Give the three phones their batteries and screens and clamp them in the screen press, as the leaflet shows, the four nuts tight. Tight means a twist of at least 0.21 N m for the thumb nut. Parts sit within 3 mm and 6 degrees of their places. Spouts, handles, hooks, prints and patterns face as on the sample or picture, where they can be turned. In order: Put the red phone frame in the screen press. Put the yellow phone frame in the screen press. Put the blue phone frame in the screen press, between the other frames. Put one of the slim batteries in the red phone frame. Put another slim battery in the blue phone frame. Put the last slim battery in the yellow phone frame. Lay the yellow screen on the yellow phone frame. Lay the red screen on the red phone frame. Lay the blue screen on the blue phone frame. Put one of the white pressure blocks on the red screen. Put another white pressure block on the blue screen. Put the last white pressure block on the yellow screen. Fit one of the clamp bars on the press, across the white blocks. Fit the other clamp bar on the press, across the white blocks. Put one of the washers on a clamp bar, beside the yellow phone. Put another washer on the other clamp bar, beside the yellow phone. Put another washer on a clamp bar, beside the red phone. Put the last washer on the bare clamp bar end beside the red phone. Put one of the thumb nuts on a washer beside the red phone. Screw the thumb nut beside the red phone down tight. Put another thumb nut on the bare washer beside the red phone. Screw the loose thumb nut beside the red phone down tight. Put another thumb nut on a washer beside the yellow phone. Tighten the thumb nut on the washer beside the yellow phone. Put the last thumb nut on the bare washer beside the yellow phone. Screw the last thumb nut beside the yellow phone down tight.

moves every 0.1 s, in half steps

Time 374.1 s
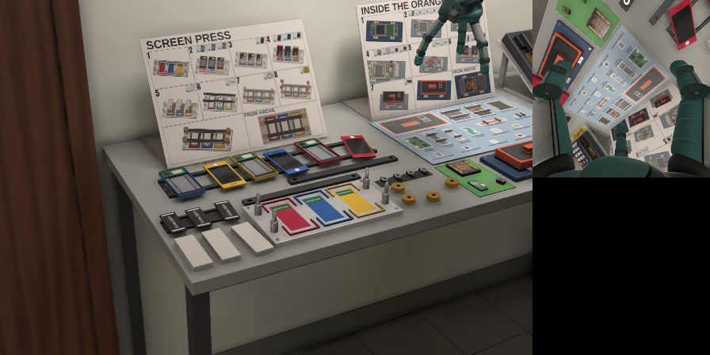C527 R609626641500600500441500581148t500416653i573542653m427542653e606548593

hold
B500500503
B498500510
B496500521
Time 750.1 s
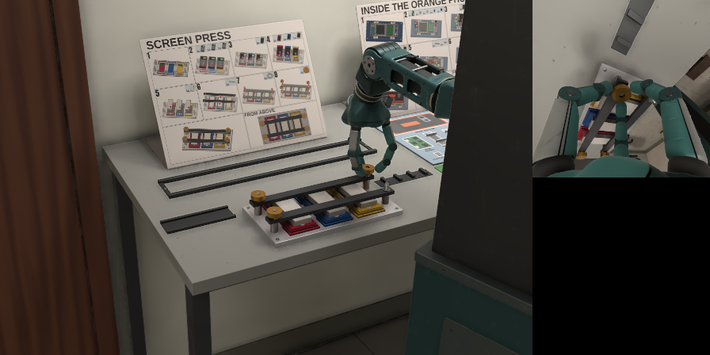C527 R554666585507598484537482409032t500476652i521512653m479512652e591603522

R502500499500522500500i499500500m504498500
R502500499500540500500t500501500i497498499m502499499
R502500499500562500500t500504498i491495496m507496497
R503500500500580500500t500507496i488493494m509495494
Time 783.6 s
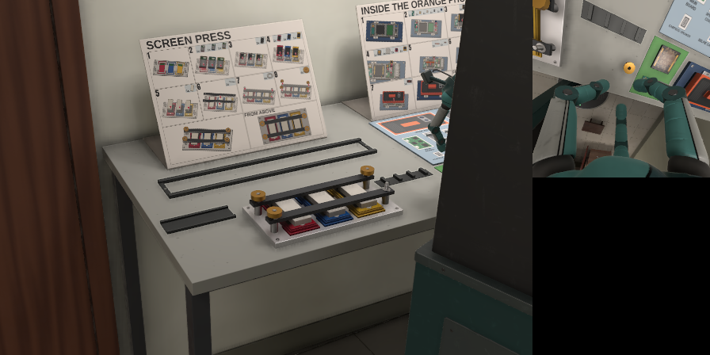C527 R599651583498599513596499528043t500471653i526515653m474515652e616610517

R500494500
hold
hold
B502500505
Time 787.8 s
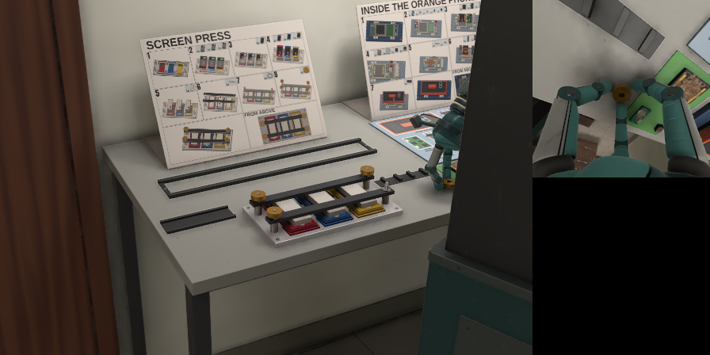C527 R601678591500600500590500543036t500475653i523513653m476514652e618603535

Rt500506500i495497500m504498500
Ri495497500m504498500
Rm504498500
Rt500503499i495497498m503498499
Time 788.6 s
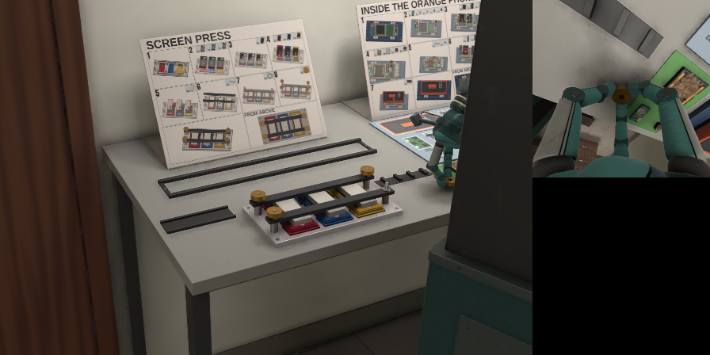C527 R601676591500600500590500543024t500481652i517510651m481511651e618603534

R500444500507500503500t500510495i487493493m513492493
R502426499511500503500t500512494i485491492m516491492
R501416497520500502500t500513494i484491491
R500418496526500505500i483491491m517490491
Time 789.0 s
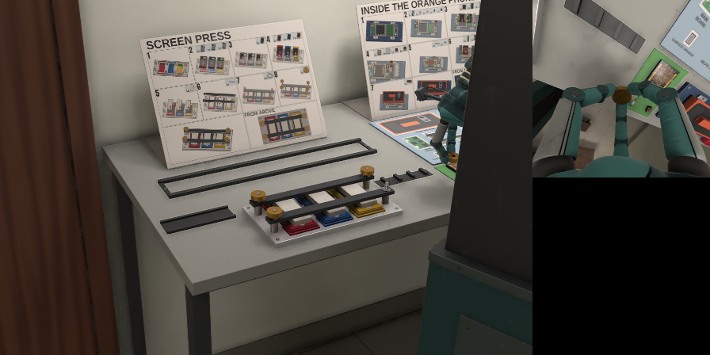C527 R601661591498599512590497543023t500482651i517510651m482511651e618608528

R501432494526500505500t500513494
R501450497523500502500
R502472499515500502500
R501486502508500502500
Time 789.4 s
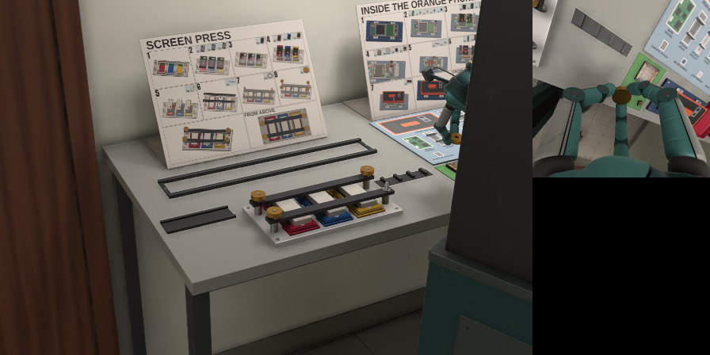C527 R601651591496596526590493543023t500482651i517510651m482511651e619612520

R501494502
hold
hold
B499500500
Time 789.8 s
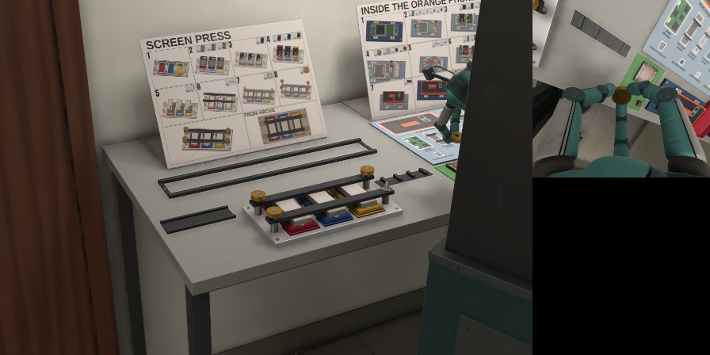C527 R601651591495596526590493542023t500482651i517510651m482511651e619612520

B492500502
B479500506
B464500510
R492496491502500499500 B451500512
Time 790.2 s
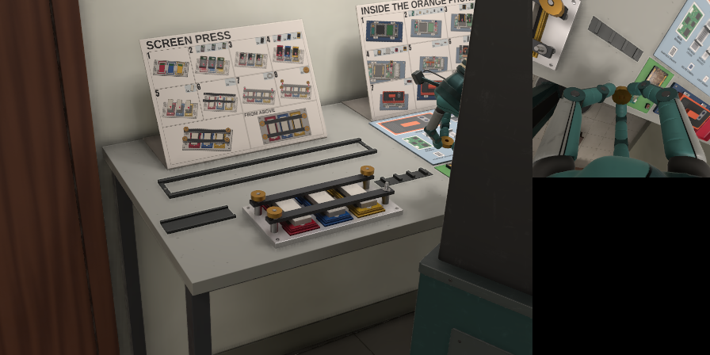C527 R592652584494596526589493545023t500482651i517510651m482511651e613612514

B443500514
B440499516
Ri484492491 B442499517
B447499515
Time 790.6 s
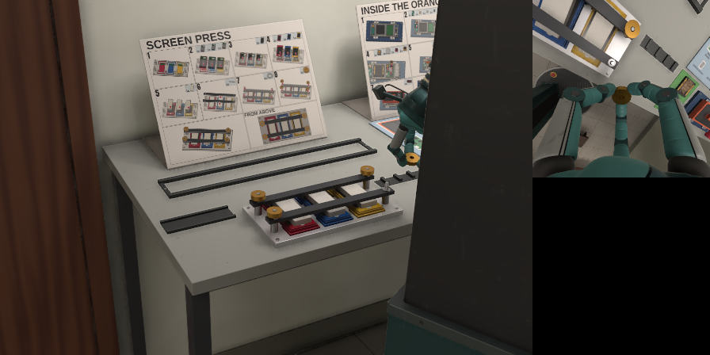C527 R570651562494596527587492549023t500482651i517510651m482511651e596612495

B457500511
B471500508
B487500504
hold
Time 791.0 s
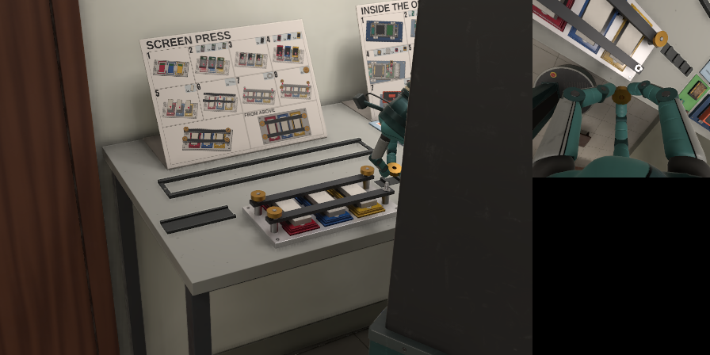C527 R561651552494596527586492550023t500482651i517510651m482511651e587612484

hold
Ri484492492m517489491
Ri484492492
Ri484492492
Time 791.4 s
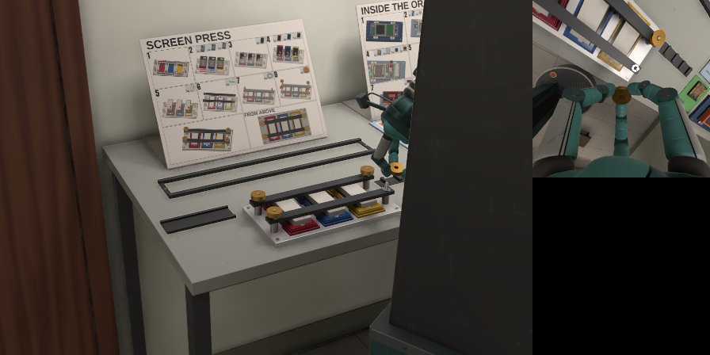C527 R562651554493596526586493550023t500482651i517510651m482511651e587612484

Ri484492492
R500500500i484492492m517490491
Ri484492492
Ri484492492m516490491
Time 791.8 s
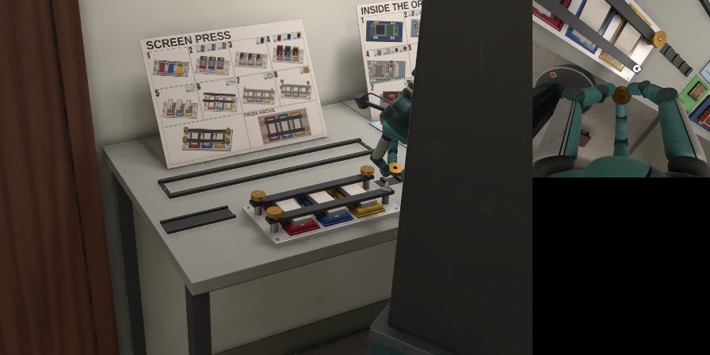C527 R562651554493596526586493550023t500482651i517510651m482511651e587612484

Ri484492492m516490491
R498500501t500512494i484492492m516490491
R498504505496502500500i484493492m516490491
R500508518490504498500i484493492m516490491
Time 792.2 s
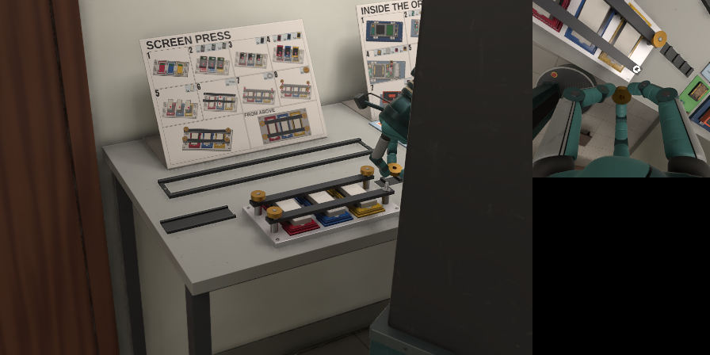C527 R562652555493597524586494550023t500482651i517510651m482511651e587611485

R503516532485506496500t500513494i483492491m517489490
R502520544480506496500i483492491
R500524549478508495500i483492491
R500526549479508495500i483492492m517489491
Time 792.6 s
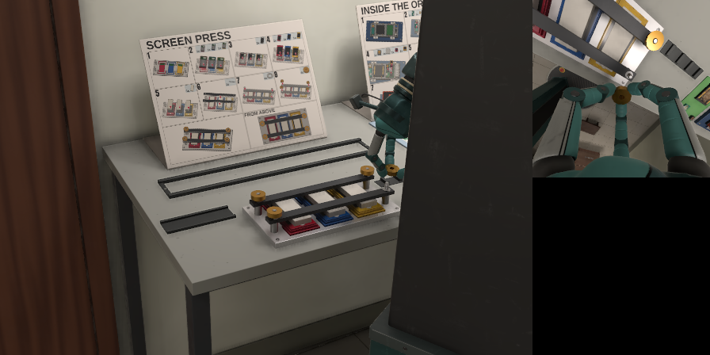C527 R562657564498599510589498546023t500482651i517510651m482511651e585604498

R498524541482506495500i483492492m517489491
R499522530485504496500i483493492m517489491
R501518515490504498500i484493491m516489491
R502512504t500512495i484493492m516490492
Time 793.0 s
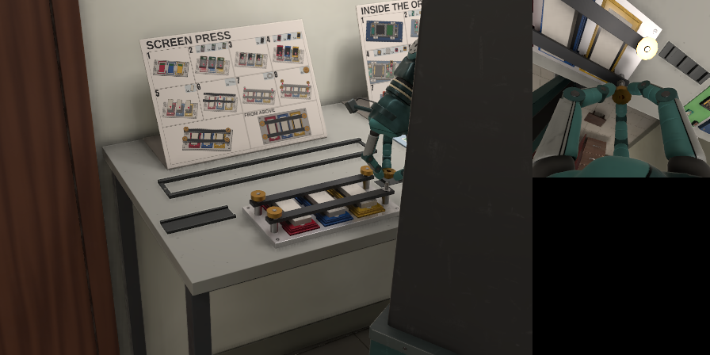C527 R562661569500600500590500543023t500482651i517510651m482511651e584594511

R502506499i484493492m515490492
R501502497500500500500i485494493m515490492
Rt499511495i486494493m514491492
Rt499510495i487495494m513491493
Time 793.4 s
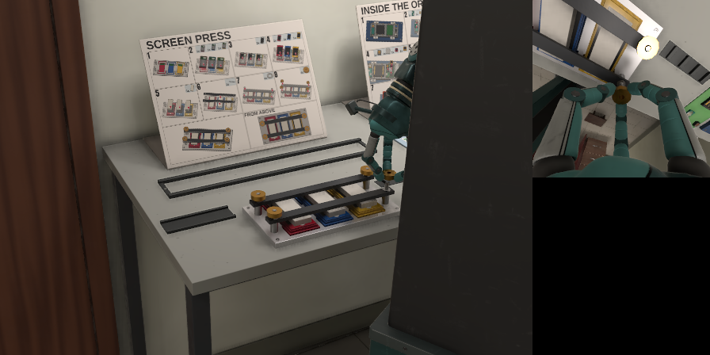C527 R562661569500600500590500543023t500482652i517510651m482511651e584593511

Ri487495494m513491493
Ri488495494m512491493
Rt499509496i488496494m512491493
Rt499510496i487495494m513491493
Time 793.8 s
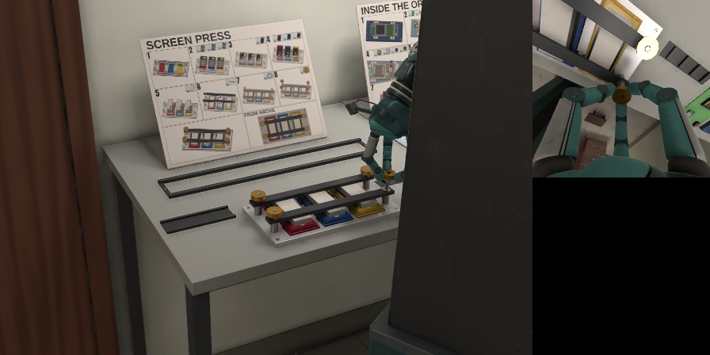C527 R562661569500600500590500543023t500482651i517510652m482511651e584593511

R500502500i486495494m513491493
R498510501t499511495i486495493m514491492
R496516502t499510495i486495494m513491493
R498516501t499510495i487495494m513491493
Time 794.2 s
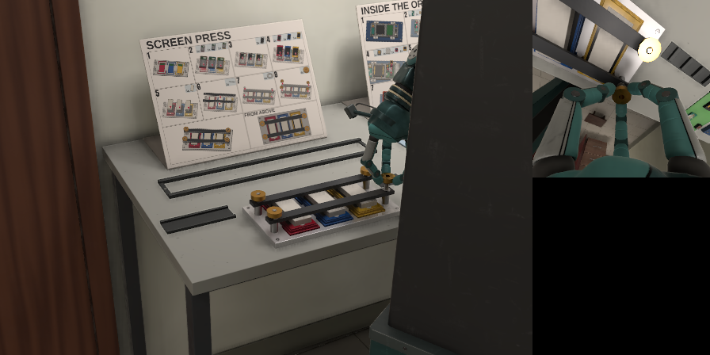C527 R562664569500600500590500543023t500482652i517510651m482511651e584593512

R500516500i487495494m512491493
R501516502i487495494m513491493
R500514500500516500500i486495493m513491492
R501508502500560500500t499511495i486495493m514490492
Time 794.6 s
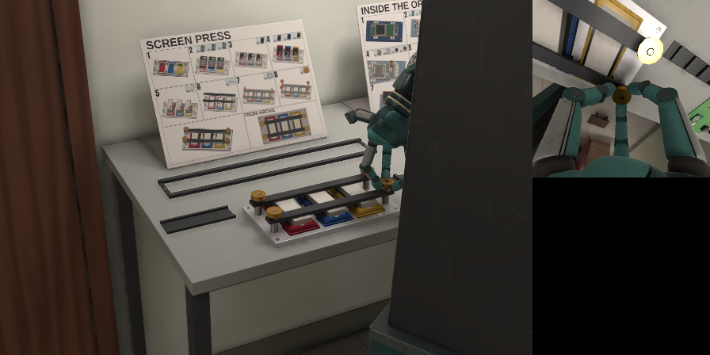C527 R562667569500600500594500534023t500482651i517510651m482511651e584592512

R500502500500596500500t499511495i485494493m514490492
R502502499500612500500t499513494i484494492m517489491
R501502497500616500500t499513494i483493492m517489491
R501502497500616500500t499513494i483493492m517489491
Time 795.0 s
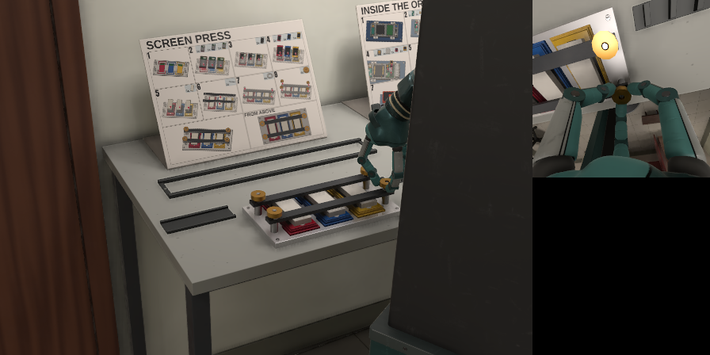C527 R562667569500600500590500457023t500482651i517510651m482510651e585604498

R499502498500614500500t499513494i483493492m516489491
R498502496500610500500t499513494i483493492m516489491
R498502496503598501500t499512494i483494492m516489491
R496502497503560501500t499512494i483494492m516489491
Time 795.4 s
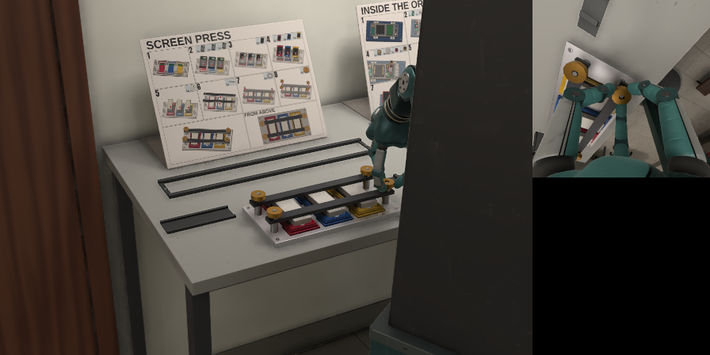C527 R562667569500600500539500408023t500482651i517510651m482510651e582609489

Rt499512494i484494492m515489491
Rt499512494i484494492m515489491
Rt499512494i483494492m516489491
Rt499509496i488496494m511492494
R497502499499498498500t500502499i496499499m503498499
R499502498497492499500t500499500i501500500m499500500
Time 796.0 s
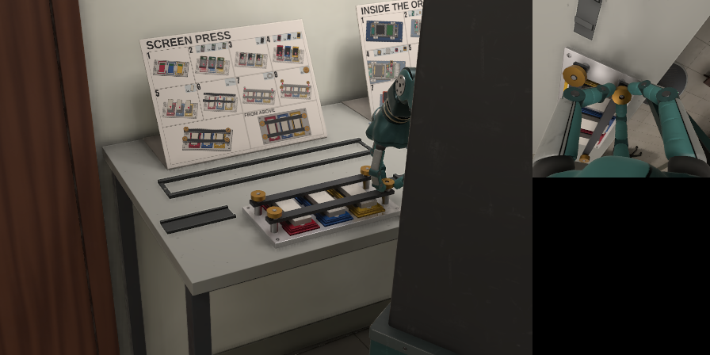C527 R562667569500600500535500407024t500481651i517510651m482511651e582610488

R497502499492476497500t500499500m499501500
R497502499488456493500t500498500i501501500m498501500
R497500499486432489500t500498500i502501500m498501500
R497498499486416489500t500494500i505503500m496503501
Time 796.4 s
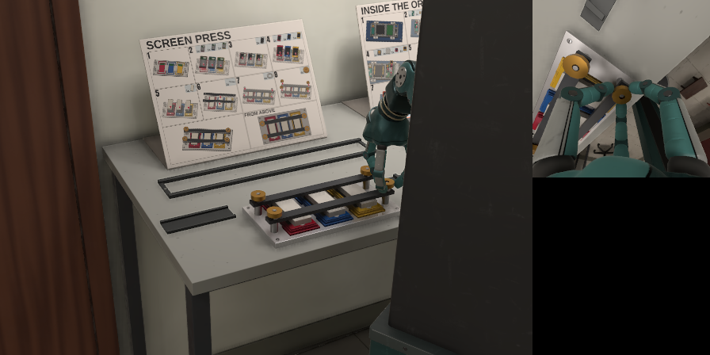C527 R562667569506600494562491422029t500478652i519511652m480512651e582607494

R498496501489406487500t500493500i505503500
R498496501492400488500
R497496499496396493500m498501501
R499498498499394498500
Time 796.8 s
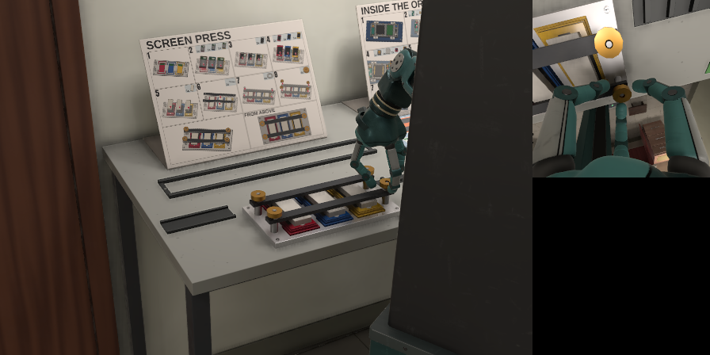C527 R562666569518598497597482482040t500471652i524514652m476514652e580600503

R502500499500392500500t500500501
R502500499500390500500
R502500499498390501500
R501500497498392501500
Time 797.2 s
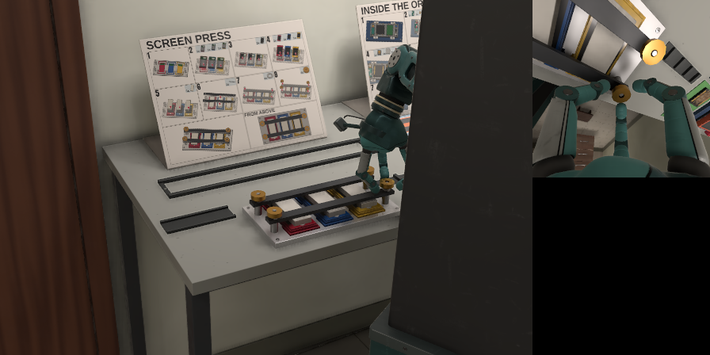C527 R562666569516598509586481548040t500472652i524514652m476514652e579595508

R502500499500394500500t500499500
R502500499500396500500
R502500499500398500500
R500498500500398500500
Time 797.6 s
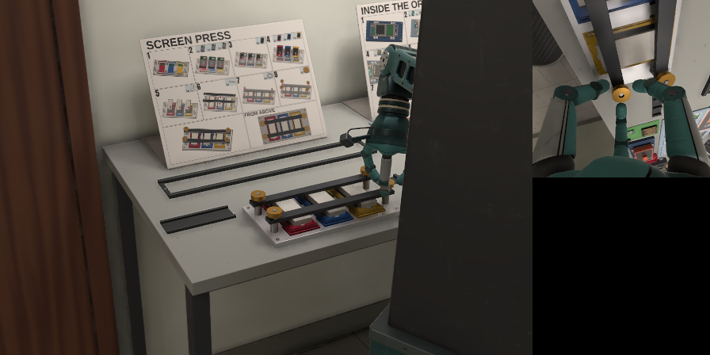C527 R562666569503598518520482596040t500471652i524514652m476514652e577591512

R500500500499398498500
R501498502499400498500
R501500502500400500500
R501500502500398500500
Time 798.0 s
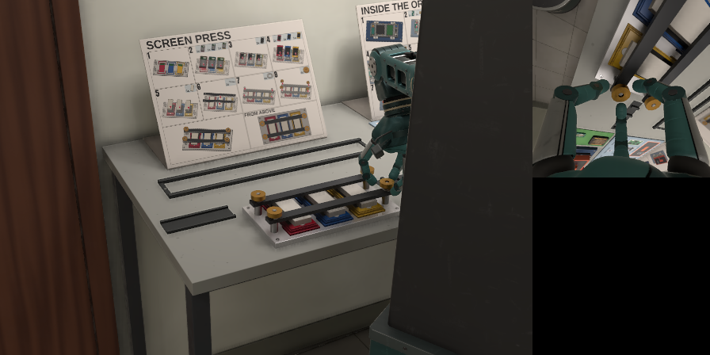C527 R562666569491598515450482585040t500471652i524514652m476514652e574590513

R502500499500396500500
R501500502500396500500
R500500500500394500500
R499500503500392500500
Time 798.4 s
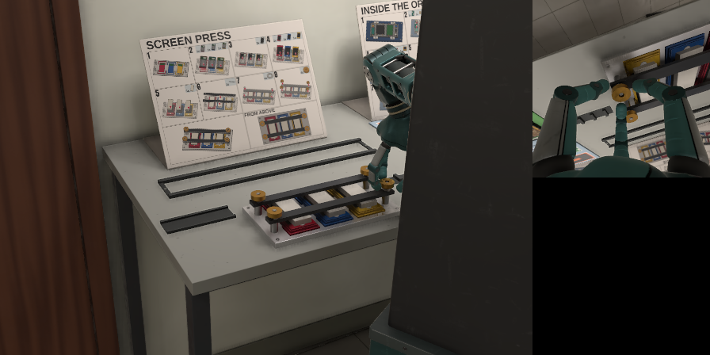C527 R562666569483598506408482536040t500471652i524514652m476514652e573594509

R500502500500390500500
R501500502502392499500
R500500500502392499500
R498500501500392500500
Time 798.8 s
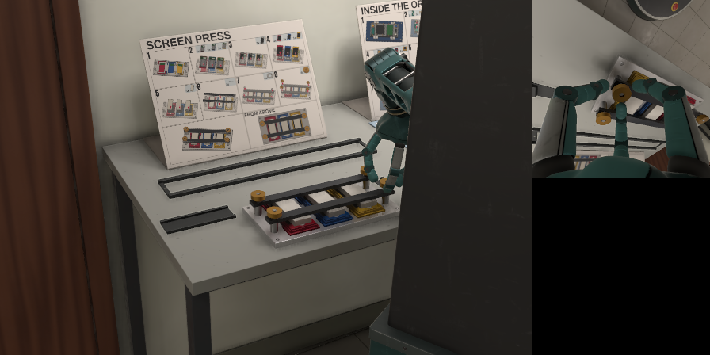C527 R562666569484598493410482460040t500471652i524514652m476514652e574599503

R498500501500396500500
R498500501500400500500
R500500500500404500500
R500500500500410500500
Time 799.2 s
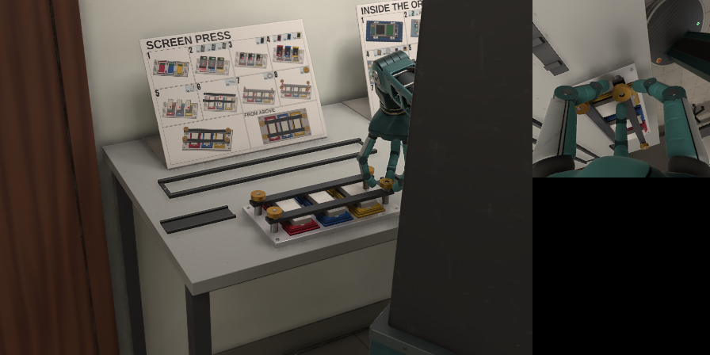C527 R562666569495598482470482407040t500471652i524514652m476514652e577602499

R500500500500426500500
R500500500501448502500
R500500500501472502500
hold
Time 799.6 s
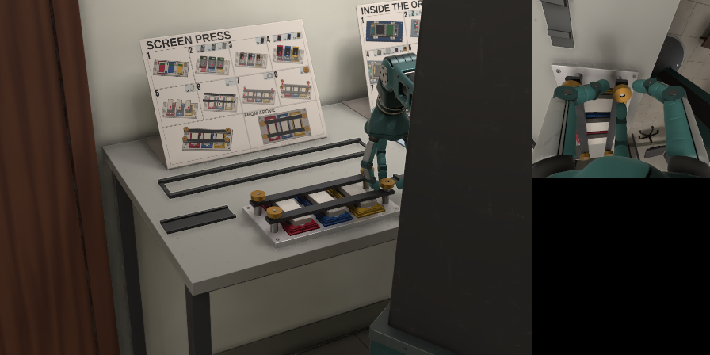C527 R562666569501598482509482402040t500471652i524514652m476514652e578603498

hold
hold
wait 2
R501500497
hold
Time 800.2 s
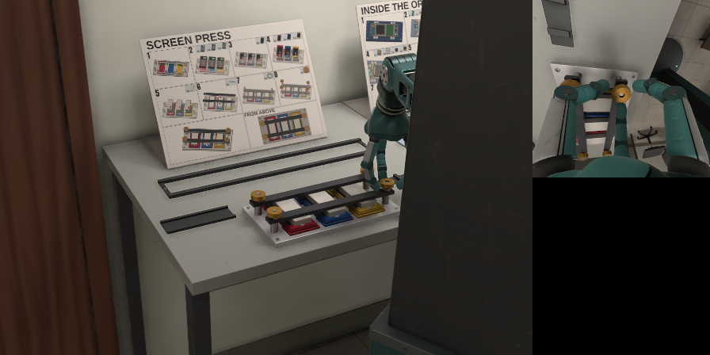C527 R562666569501598482509482402040t500471652i524514652m476514652e578603498

hold
Rt500501500
Rt500505500i497498501m504498500
R501500502502502499500
R501498502502504499500t500505500i496498500m504497500
R500500500500508500500t500505500i495497500m504497500
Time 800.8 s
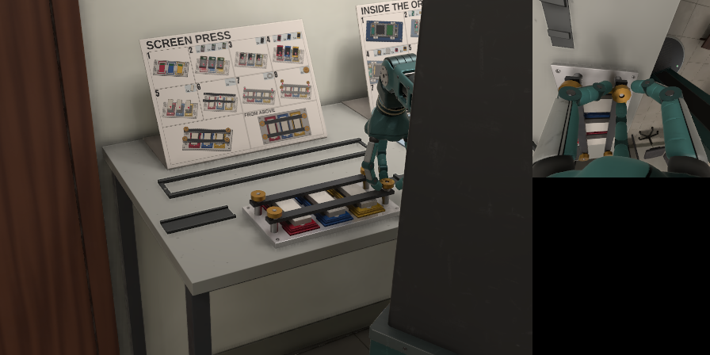C527 R562666569502598483508483402033t500476652i522513653m479512652e578604498

R500500500500522500500t500502499i497498499m502499499
R500500500500542500500t500507497i491495496m509495496
R502500499500566500500t500512495i484491492m516491492
R504500498500584500500i486492493m514492493
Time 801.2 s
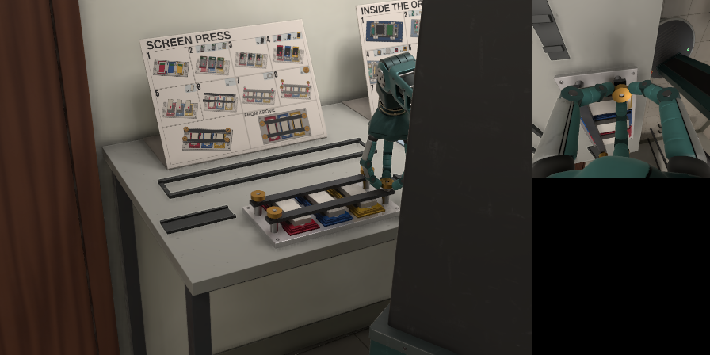C527 R562666569496598483479482404024t500479651i518510652m483510651e577603498

R504498498500594500500m512493494
R503498496500598500500
R503498496500604500500i486492493m513493494
R500498496498606501500t500512495i485491492m514492493
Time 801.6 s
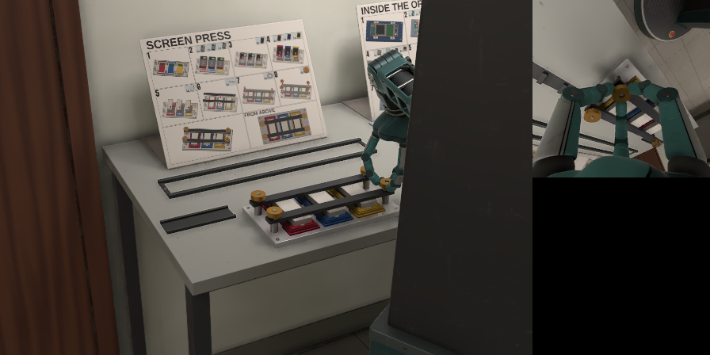C527 R562666569487598489428482433024t500480652i518510651m483510651e575601501

R500498496498608501500t500513494i483490491m516491492
R500498496500610500500t500515493i482489490m518490490
R498498496500610500500i482489490
R497498495498608501500
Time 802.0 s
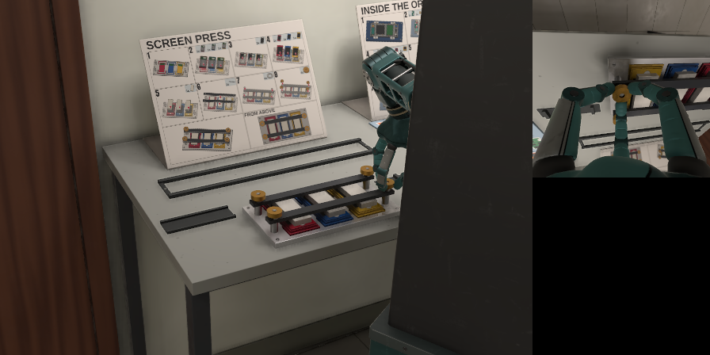C527 R563667569483598503403482514023t500480652i517510651m483510651e573596507

R498498496498606501500
R496498497498604501500
R496498497500602500500
R495498498501602502500
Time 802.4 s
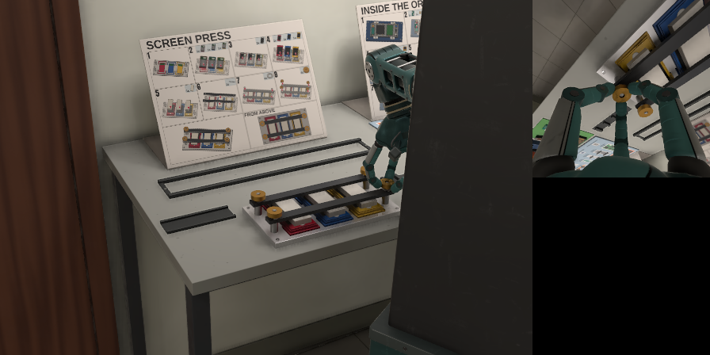C527 R563667569490598514440483578023t500480651i517510651m483510651e574590512

R495498498501600502500
R496498500501600502500
R496498500501600502500
R495498503501600502500
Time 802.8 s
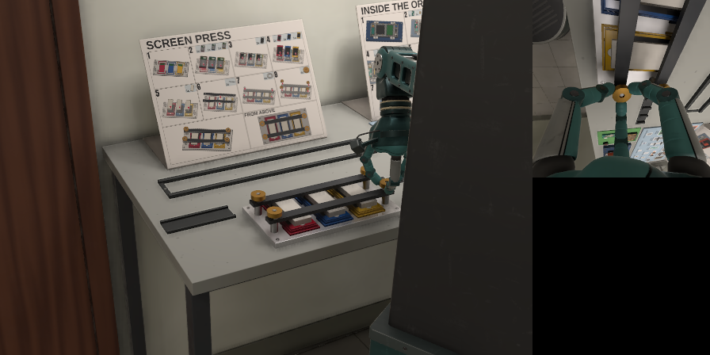C527 R562667568502598518507482598023t500480651i518510651m483510651e576590513

R495496503501602502500
R495496503501604502500
R496498504502606499500
R497498504502608499500
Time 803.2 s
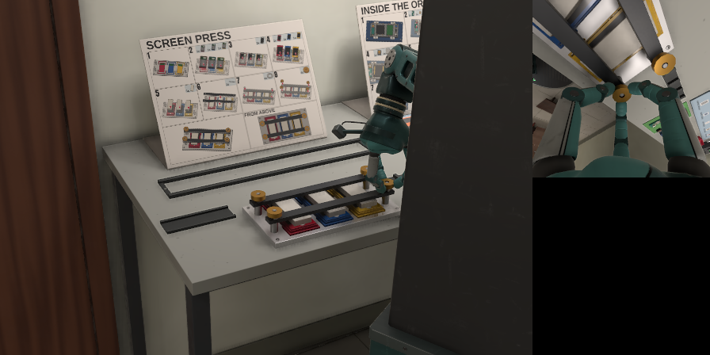C527 R562667568514598511572482567023t500481651i518510652m483510651e578594510

R497496504503610501500
R498496505503610501500
R500498504503608501500i482488489
R500496504502606499500
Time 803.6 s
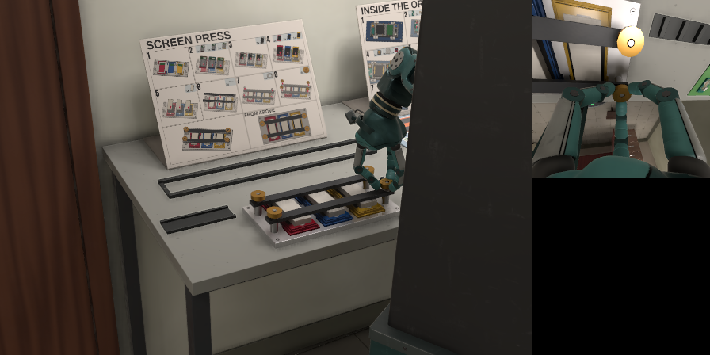C527 R562667569518598499598482495023t500481651i518510652m483510651e580599504

R502496504502604499500
R502498504502602499500
R504496503502598499500
R503496501502590499500i482488489
